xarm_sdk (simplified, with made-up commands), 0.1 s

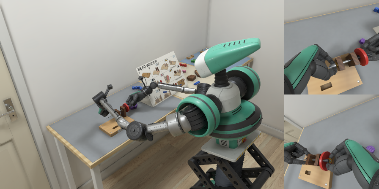R 658 129 879, -16 89 -43, 94 0 -35, 6, tips 14 32 124, 16 61 125, 7 44 70, -9 41 62, -21 39 56. L 657 249 878, -30 -50 -81, -94 0 34, 3, tips 15 -33 124, 16 -58 126, 7 -45 63, -10 -43 55, -22 -42 51. Base. Camera -470 1009 1773, 65 -58 -50, -69 -72 -6
right.set_servo_cartesian([657.7, 129.0, 879.4, -140.6, -56.5, 55.6])
right.set_gripper_position(54)
right.move_thumb(14.3, 31.6, 124.1)
right.move_index(15.7, 61.3, 124.5)
right.move_middle(6.8, 44.1, 70.2)
right.move_ring(-9.4, 40.6, 62.3)
right.move_little(-20.9, 39.0, 56.3)
left.set_servo_cartesian([657.5, 248.6, 877.7, 157.3, -28.1, -79.0])
left.set_gripper_position(26)
left.move_thumb(15.3, -33.4, 124.1)
left.move_index(15.9, -57.7, 125.7)
left.move_middle(6.6, -44.8, 62.7)
left.move_ring(-9.8, -42.7, 55.5)
left.move_little(-21.8, -42.1, 50.7)
base.move(0.0, 0.0, 0.0)

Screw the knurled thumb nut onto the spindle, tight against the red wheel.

right.set_servo_cartesian([657.1, 129.6, 879.0, -141.2, -56.6, 56.3])
right.set_gripper_position(69)
right.move_thumb(15.4, 30.2, 124.1)
right.move_index(15.8, 62.5, 124.3)
right.move_middle(6.8, 44.1, 72.4)
right.move_ring(-9.4, 40.7, 63.5)
right.move_little(-20.6, 39.1, 57.5)
left.set_servo_cartesian([657.2, 248.2, 877.7, 157.3, -28.1, -79.0])
left.set_gripper_position(0)
left.move_thumb(17.2, -54.4, 116.1)
left.move_index(20.0, -36.1, 116.7)
left.move_middle(6.6, -44.9, 62.8)
left.move_ring(-9.9, -42.9, 55.2)
left.move_little(-21.5, -42.1, 50.7)
